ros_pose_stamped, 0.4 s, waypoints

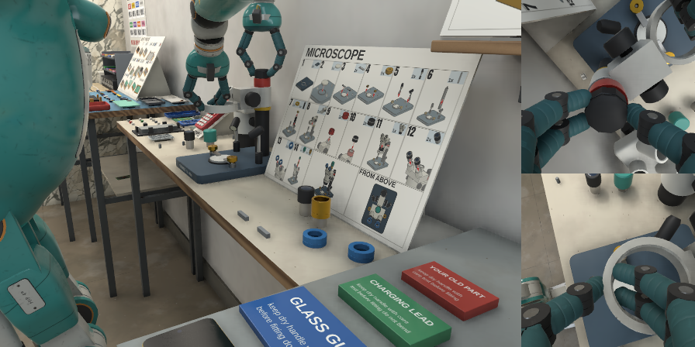R 392 -4 156, 13 51 -85, 97 -25 0, 4, tips 0 -10 145, 12 12 147, -12 12 146. L 536 -9 229, 0 0 -100, -76 66 0, 27, tips 0 22 145, 12 -22 146, -12 -22 146. Base. Camera 34 -898 305, 46 83 -31, 87 -49 0
right_pose: {position: {x: 0.3924, y: -0.0036, z: 0.1560}, orientation: {x: -0.761, y: -0.588, z: -0.216, w: 0.169}}
right_gripper: {position: 0.0042}
right_thumb: {thumb_x: 0.0000, thumb_y: -0.0096, thumb_z: 0.1451}
right_index: {index_x: 0.0115, index_y: 0.0116, index_z: 0.1468}
right_middle: {middle_x: -0.0115, middle_y: 0.0119, middle_z: 0.1461}
left_pose: {position: {x: 0.5360, y: -0.0085, z: 0.2292}, orientation: {x: 0.415, y: -0.910, z: -0.001, w: 0.002}}
left_gripper: {position: 0.0272}
left_thumb: {thumb_x: 0.0000, thumb_y: 0.0224, thumb_z: 0.1451}
left_index: {index_x: 0.0115, index_y: -0.0219, index_z: 0.1462}
left_middle: {middle_x: -0.0115, middle_y: -0.0219, middle_z: 0.1462}
base: {forward: 0.0000, left: 0.0000, turn_left: 0.000}

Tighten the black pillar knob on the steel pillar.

right_pose: {position: {x: 0.3918, y: -0.0035, z: 0.1559}, orientation: {x: -0.761, y: -0.589, z: -0.215, w: 0.169}}
right_gripper: {position: 0.0000}
right_thumb: {thumb_x: 0.0000, thumb_y: -0.0005, thumb_z: 0.1411}
right_index: {index_x: 0.0115, index_y: 0.0021, index_z: 0.1433}
right_middle: {middle_x: -0.0115, middle_y: 0.0019, middle_z: 0.1421}
left_pose: {position: {x: 0.5358, y: -0.0085, z: 0.2302}, orientation: {x: 0.414, y: -0.910, z: -0.001, w: 0.003}}
left_gripper: {position: 0.0277}
left_thumb: {thumb_x: 0.0000, thumb_y: 0.0236, thumb_z: 0.1452}
left_index: {index_x: 0.0115, index_y: -0.0240, index_z: 0.1463}
left_middle: {middle_x: -0.0115, middle_y: -0.0240, middle_z: 0.1463}
